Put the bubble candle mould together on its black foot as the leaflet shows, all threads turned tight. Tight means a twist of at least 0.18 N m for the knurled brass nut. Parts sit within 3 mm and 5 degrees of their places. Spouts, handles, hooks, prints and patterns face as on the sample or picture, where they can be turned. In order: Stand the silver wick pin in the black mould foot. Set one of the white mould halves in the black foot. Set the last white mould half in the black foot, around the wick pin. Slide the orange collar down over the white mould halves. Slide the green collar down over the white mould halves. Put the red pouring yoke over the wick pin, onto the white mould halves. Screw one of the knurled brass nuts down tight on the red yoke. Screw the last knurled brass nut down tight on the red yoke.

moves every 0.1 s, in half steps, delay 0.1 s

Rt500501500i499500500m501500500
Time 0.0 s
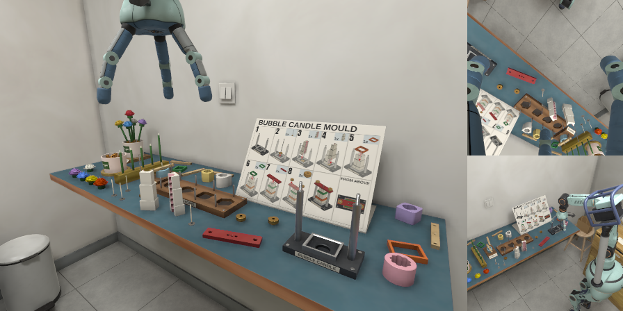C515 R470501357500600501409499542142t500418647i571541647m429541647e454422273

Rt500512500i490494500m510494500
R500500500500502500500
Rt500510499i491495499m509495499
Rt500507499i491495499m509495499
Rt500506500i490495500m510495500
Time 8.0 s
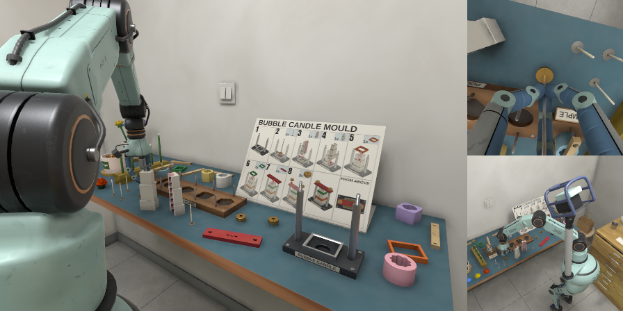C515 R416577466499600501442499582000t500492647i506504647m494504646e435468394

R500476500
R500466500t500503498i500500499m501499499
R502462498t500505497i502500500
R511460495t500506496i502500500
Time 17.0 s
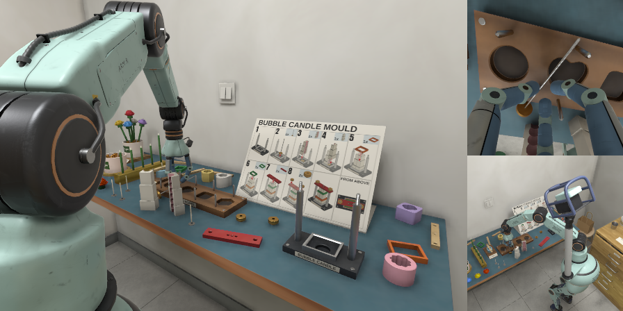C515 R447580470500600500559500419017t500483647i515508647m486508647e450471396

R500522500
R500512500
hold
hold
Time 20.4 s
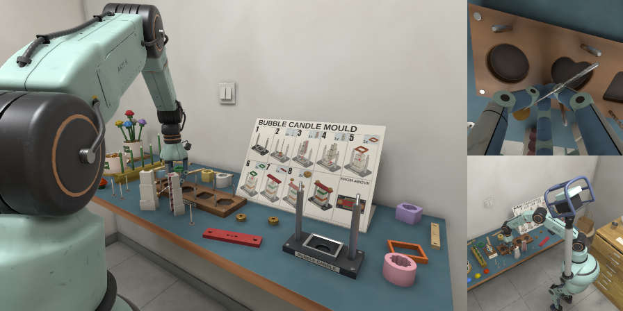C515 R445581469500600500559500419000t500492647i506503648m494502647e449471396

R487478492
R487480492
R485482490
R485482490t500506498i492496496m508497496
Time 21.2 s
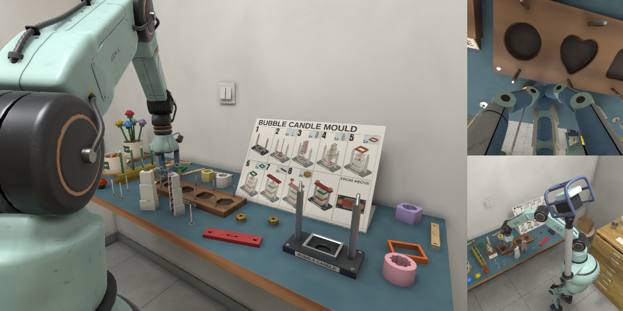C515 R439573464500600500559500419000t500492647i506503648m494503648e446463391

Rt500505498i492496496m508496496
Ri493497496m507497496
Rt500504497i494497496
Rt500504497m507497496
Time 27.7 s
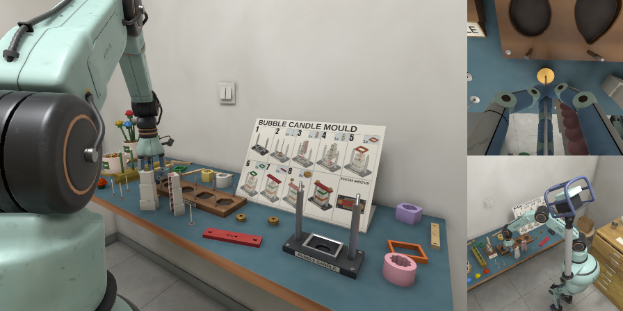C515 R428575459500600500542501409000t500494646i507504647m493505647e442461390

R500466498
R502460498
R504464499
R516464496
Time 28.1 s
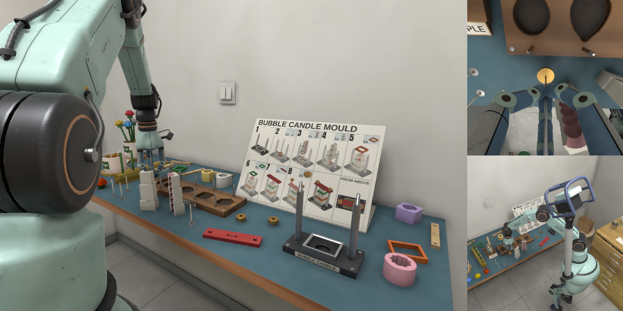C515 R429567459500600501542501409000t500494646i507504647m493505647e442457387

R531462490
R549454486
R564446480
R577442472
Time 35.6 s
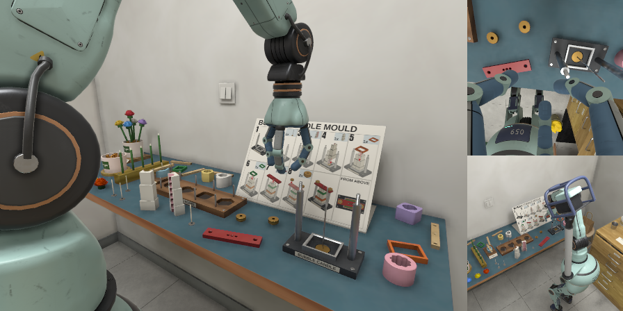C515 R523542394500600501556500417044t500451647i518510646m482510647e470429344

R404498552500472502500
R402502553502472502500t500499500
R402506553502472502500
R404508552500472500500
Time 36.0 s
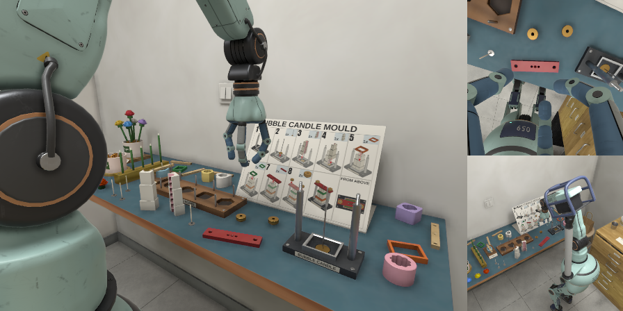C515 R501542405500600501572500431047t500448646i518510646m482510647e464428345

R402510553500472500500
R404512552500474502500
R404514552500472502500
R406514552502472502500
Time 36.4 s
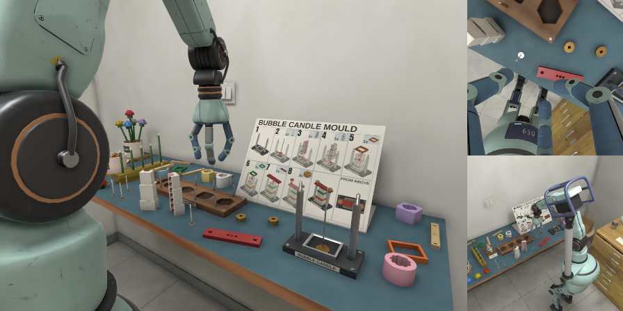C515 R482544415501600500584500445047t500448646i518510646m482510647e461429349

R406514552502472502500
R404516552500472502500
R404518552500472502500
R406518552500474502500
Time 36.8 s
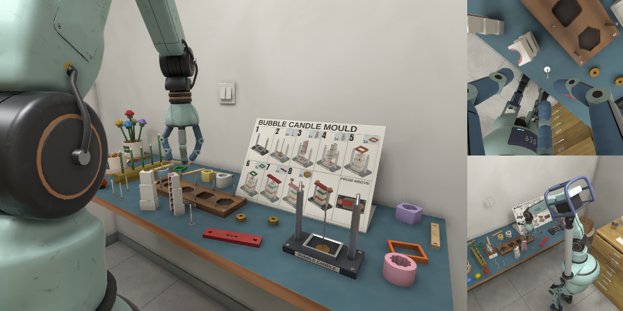C515 R459547428500600500594500466047t500448646i518510646m482510647e454433359

R406516552502474500500
R412516549502474500500
R428512539500478502500
R453508526500486502500
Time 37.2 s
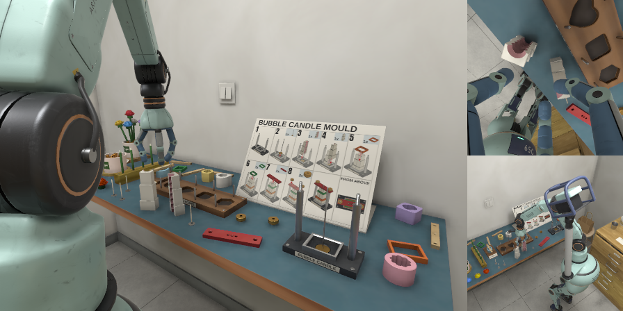C515 R441551438501600501599499484047t500448646i518510646m482510647e449437367

R477504513
hold
R500500500
hold
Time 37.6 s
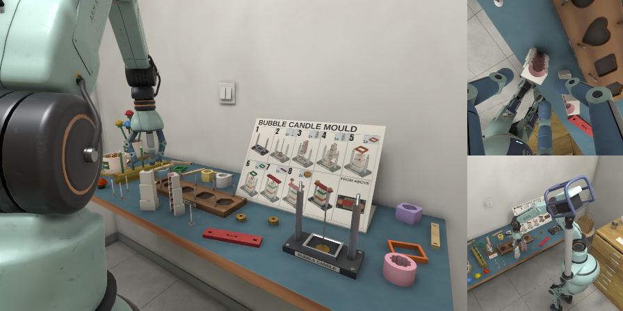C515 R435552441500600501599500490047t500448646i518510646m482510647e446440370

R500502500
R500516500
R500532500
R500542502
R500544502
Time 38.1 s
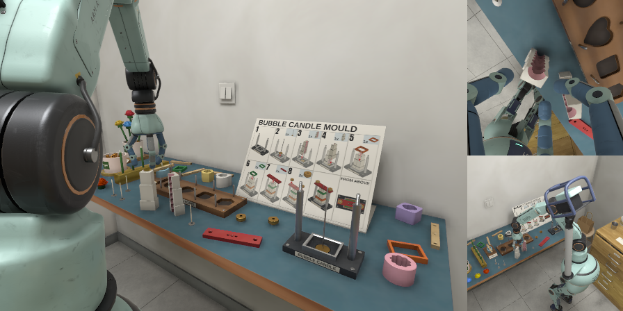C515 R435556441500600501599500490047t500448646i518510646m482510647e446442373

R500538500
R500530500
R500518500
hold
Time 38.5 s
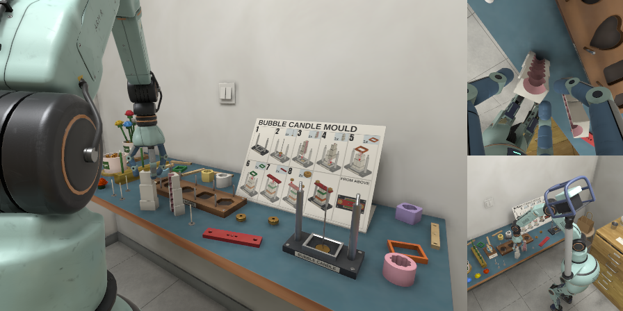C515 R434564442500600501599500490047t500448646i518510646m482510647e446445376

hold
hold
Rt500505500i496498500m504498500
hold
Rt500505500i496498500m504498500
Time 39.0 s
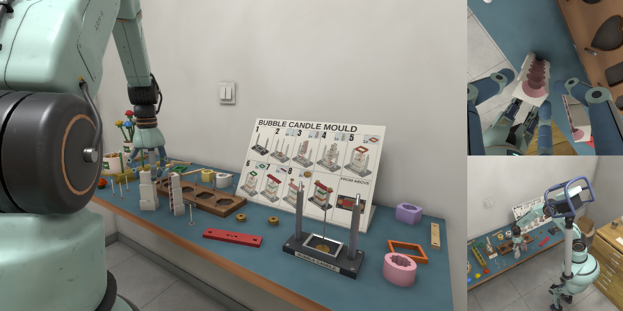C515 R434564442500600501599500490041t500451646i516509647m484509647e446445376

Rt500505500i496497500m504498500
Rt500505500i496497500m504498500
Rt500505500i496497500m504497500
Rt500505500i495498500m504497500
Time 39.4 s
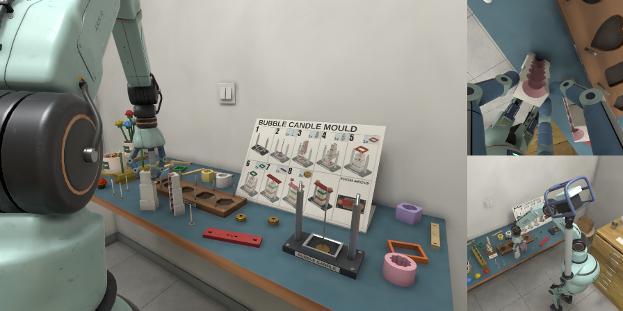C515 R434564442500600501599500490032t500456647i512507647m488507647e446445376

Rt500499500i499500500m505497500
Rt500503500i496498498m504498498
Rt500509498i491494494m509495494
Rt500515497i486491491m514491490
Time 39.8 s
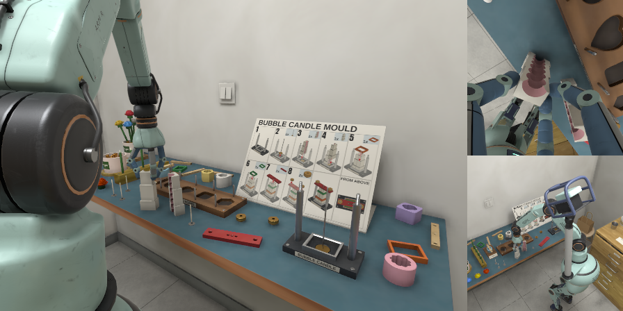C515 R434564442500600501599500490027t500456647i509506646m492506647e446445376

Rt500515497i486491491m513491491
Rt500515497
Rm512491492
hold
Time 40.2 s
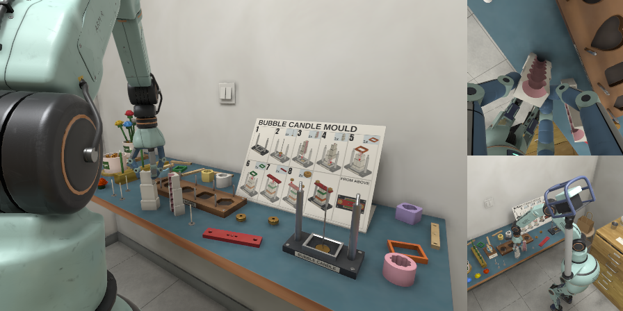C515 R435564442500600501599500490022t500458647i506505645m494505645e446445376

Ri489491492
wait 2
R500478500
R500454500
R502424500500504502500
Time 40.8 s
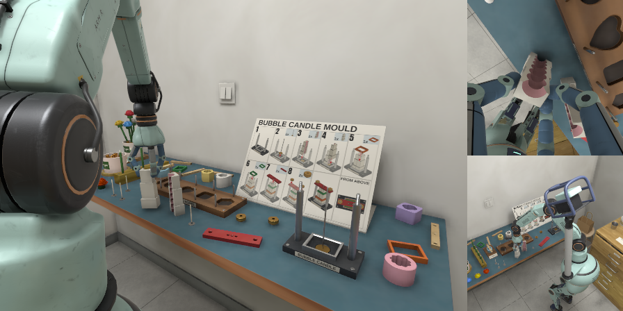C515 R435561442500600501599500490022t500458647i506505645m494505645e446444375

R504404498500510502500
R507396495500520500500m511490492
R513394492500530500500
R525398487500538500500
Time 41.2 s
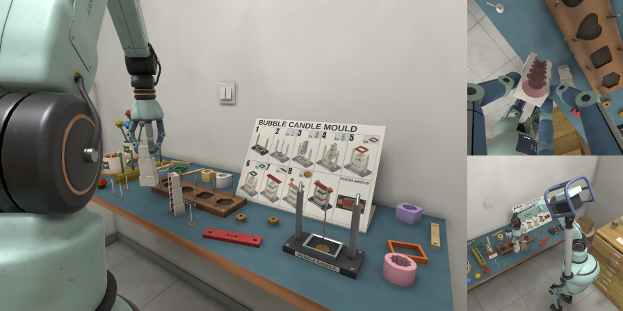C515 R436538441499600502597501476022t500458647i506505645m494505645e448435363

R537404477500544500500
R556424465498546500500
R573448456498546500500
R585476451500546500500
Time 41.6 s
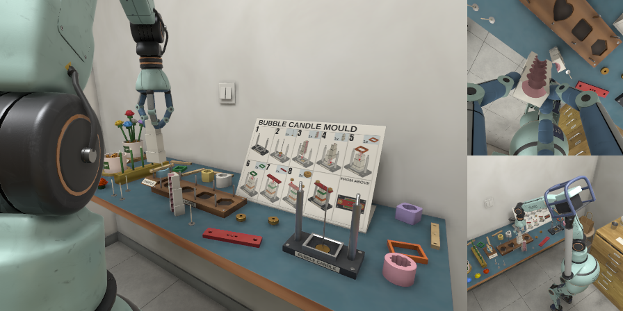C515 R446523435499600502586501449022t500458647i506505645m494505645e450430354

R590496448500546500500
R590506446500546500500
R592506446500546498500t500515496i490491493m510490492
R592500446500546498500
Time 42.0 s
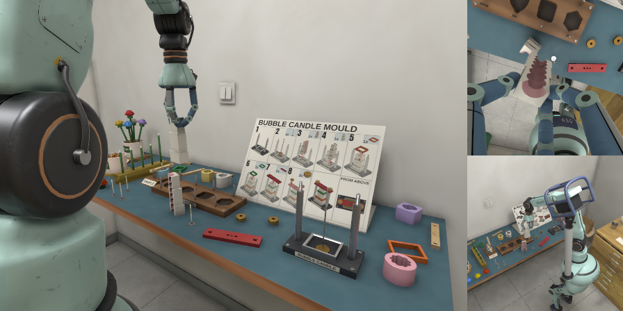C515 R465522424499600502563502422022t500458647i506505645m494505645e455426344

R592494446500546500500
R592490446500546500500
R590486446500544498500
R590484446500546498500
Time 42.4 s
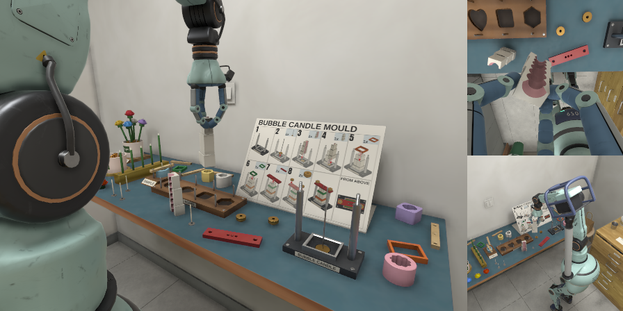C515 R488520410500600503529503404022t500458646i506505645m494505645e457423334

R590484448500546500500
R592484448500546500500
R592486446500546498500
R592490446498546498500i490490493m509490493
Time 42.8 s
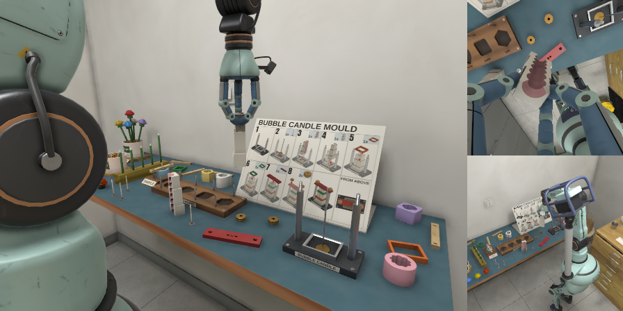C515 R507517399500600503494503400022t500458646i506505645m494505645e458423332

R594494446500546500500
R594502448500544500500
R592508446500544498500
R590510448500544498500
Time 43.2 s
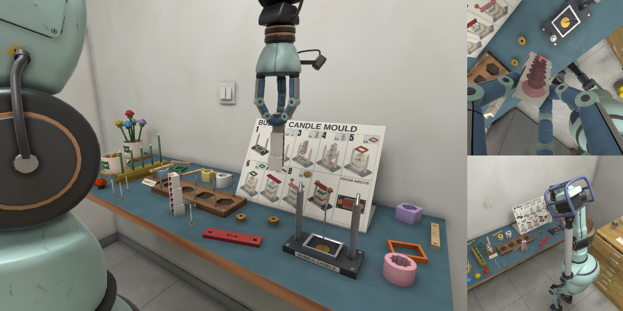C515 R525517388500600503465503406022t500458646i506504645m493505645e462424333

R583512453500542500500
R566512463500532500500
R545510476500522498500
R521504489
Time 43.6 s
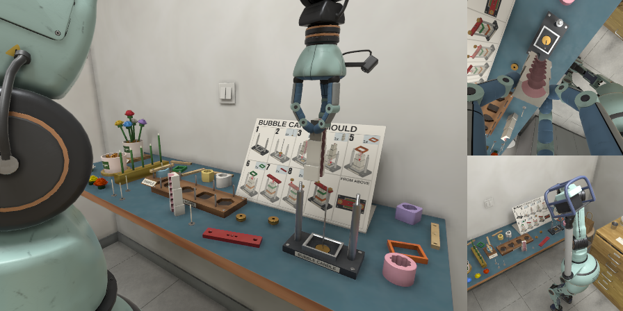C515 R542520378501600504439503421022t500458646i506504645m493504645e471426335

R506500497
hold
R500500500
R500502500500502500500t500516496i492490493m509490493
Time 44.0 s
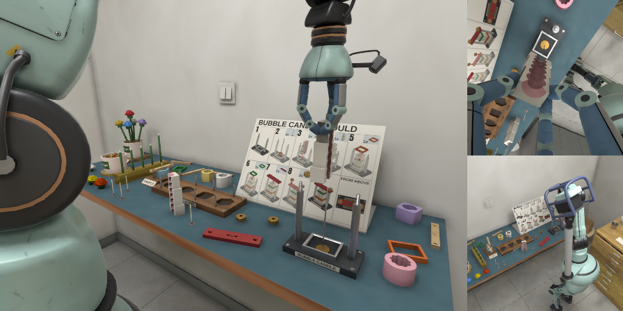C515 R543520378502600503439504421022t500458646i506504645m493504645e471426335

R500518500498502500500
R500540498
R500566500
R500582500
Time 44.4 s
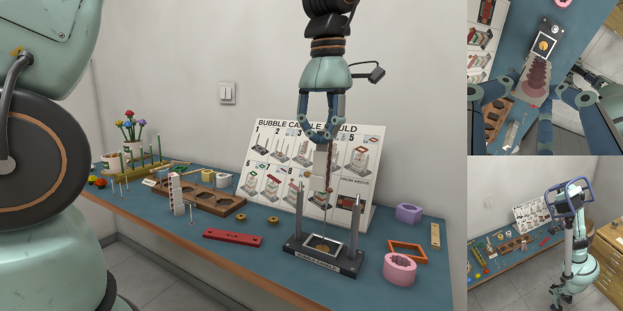C515 R543528378501600502438503422022t500458646i506504645m493504645e474428337

R500590500
R500586500
R500576500
R500560500
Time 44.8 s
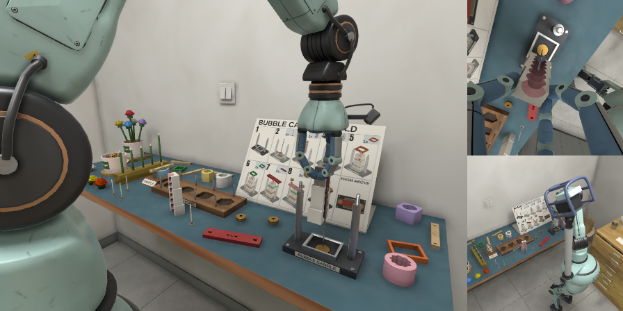C515 R543545378501600502438502422022t500458646i506504645m493504645e480431341

R500548498
R500538498i492491494m508490494
R500520500
hold
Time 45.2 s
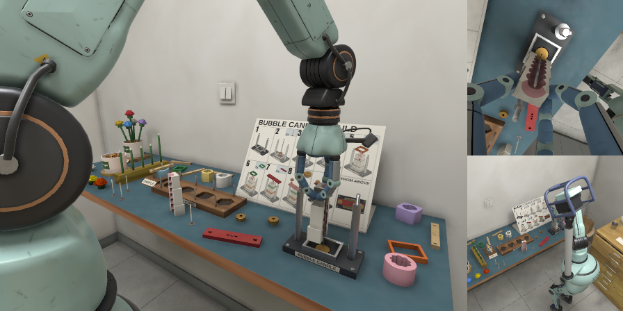C515 R543555378501600502438503422022t500458646i506504645m493504645e486435344

hold
hold
R500506500
R500514498500498502500
R500518498
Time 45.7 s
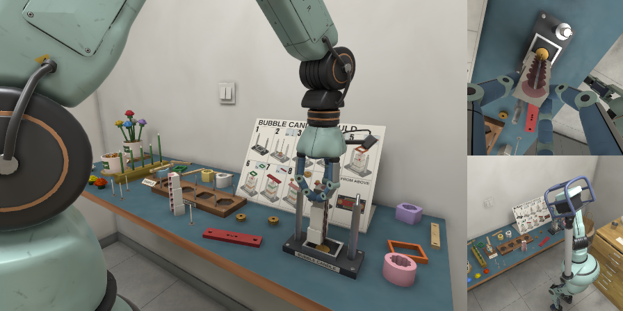C515 R543556378502600502438503422022t500458646i506504645m493504645e486435345

R502516500
R500516500
R500514500
R500508500
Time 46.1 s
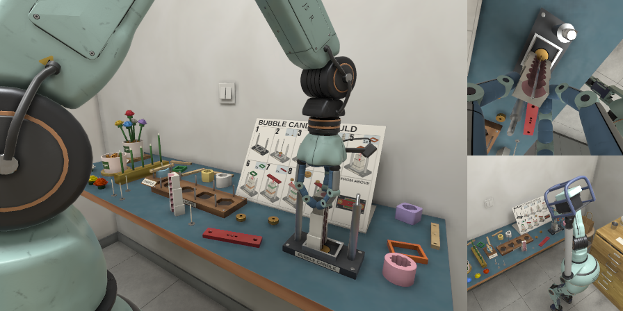C515 R543560377501600502438502421023t500458646i506504645m493504645e488437346

hold
hold
Rt500488500i504502500m496502500
Rt500486501
Rt500486500
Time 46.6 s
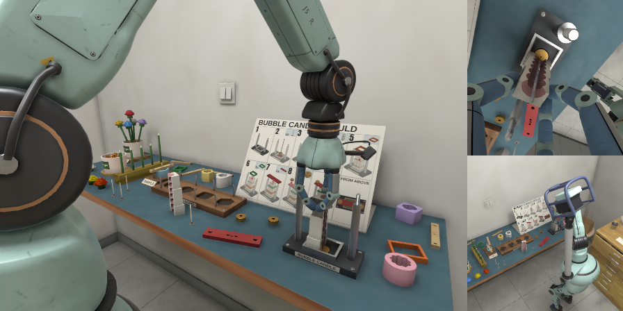C515 R543561377501600502439502421027t500453647i507504645m492505645e488437346

Ri503502500m497502500
Rt500501500i504502500m496502500
Rt500504500i504502500m496502500
Rt500505500i505503501m495503501
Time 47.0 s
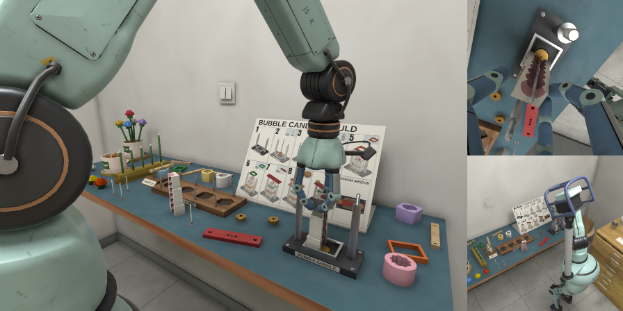C515 R543561377501600502439502421039t500443647i511506645m488507645e489437346

Ri506503502m495503502
Rm496502501
hold
hold
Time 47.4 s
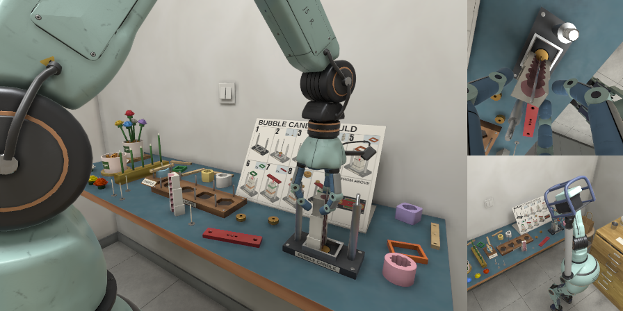C515 R543561377501600502439502421045t500448647i517510646m483510647e489437346

R500478500
R498456500
R494450503
R485456508500498500500
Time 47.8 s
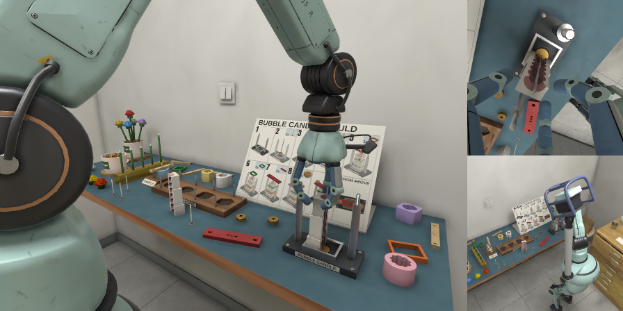C515 R543555378501600503438503421046t500448647i518510647m482510646e485434344

R461468525500492500500
R435478541498484500500
R414486551498472500500
R404490554500462500500
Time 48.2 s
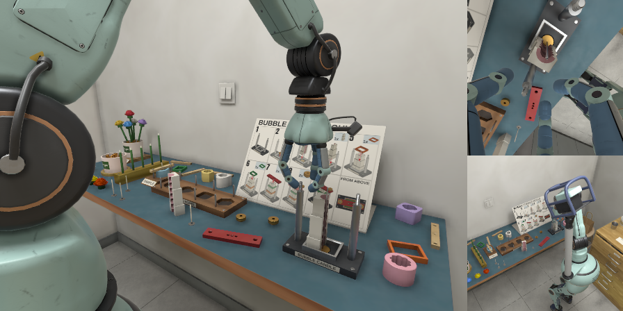C515 R535549383501600502443502418046t500448647i518510647m482510646e478431343

R404494556500460500500
R405496558500458500500
R403498559500458502500
R404498556500458502500
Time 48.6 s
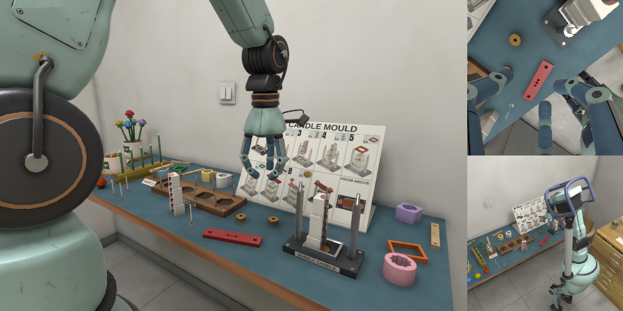C515 R514547395502600502470502405046t500448647i518510647m482510646e469428344

R404502556498458502500
R404504556498460502500
R405504558500458502500
R405506558500458502500
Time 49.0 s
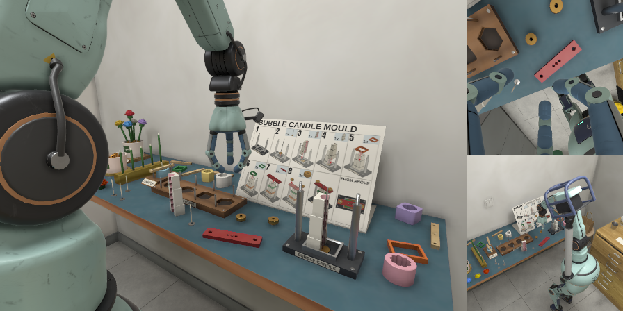C515 R493547407501600501501501400046t500448647i518510647m482510646e464428347

R403510559500458502500
R404512556500458502500
R406514556500458502500
R414514553500462502500
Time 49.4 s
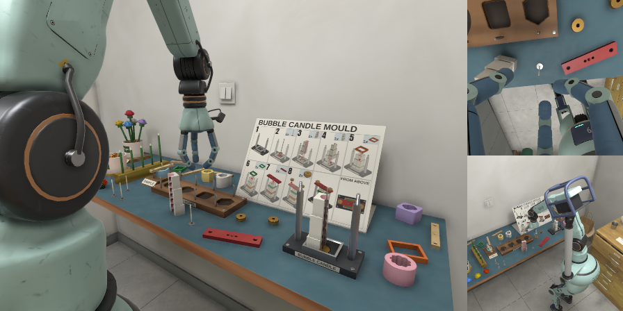C515 R470549421501600500536500407046t500448647i518510647m482510646e458432356

R431512543500470502500
R451510528500480502500
R476506515500490502500
hold
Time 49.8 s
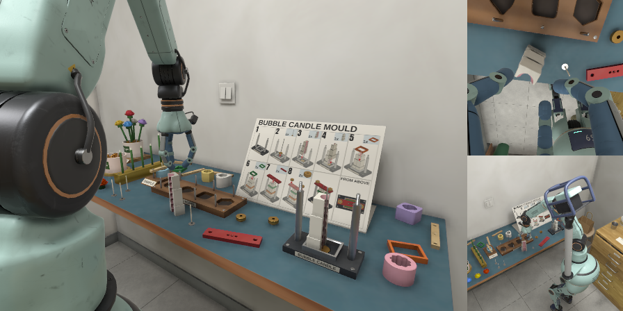C515 R456552429500600500554500416046t500448647i518510647m482510646e454434362

hold
R502500500502500500500
R500500500
hold
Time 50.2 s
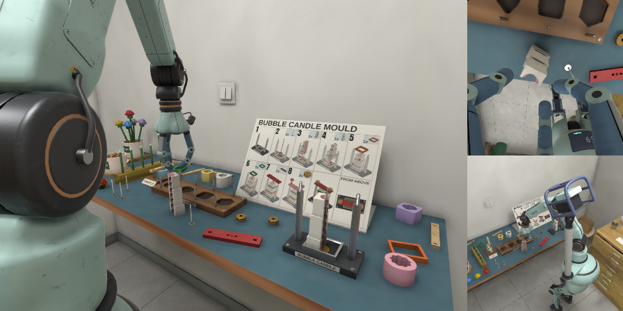C515 R456552429500600500554500416046t500448647i518510647m482510646e454434361

R500502500
R500514500
R498530500
R498540500
